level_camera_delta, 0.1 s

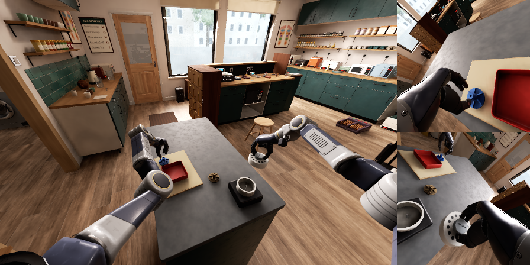R 305 473 525, 0 100 0, -71 0 71, 33, tips 15 22 124, 24 71 125, 6 70 126, -10 43 56, -22 41 51. L -215 558 629, 0 100 -1, -39 -1 -92, 27, tips 15 -26 124, 24 -67 125, 7 -68 126, -10 -40 66, -21 -39 60. Base. Camera 1489, 0 54 84, 100 0 0

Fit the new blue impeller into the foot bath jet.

R500500500500500500485t502527492i498485496m500488496r500500500l500500500 L499505500500500500499i501501501m500500500r500500500l500500500 B500500500
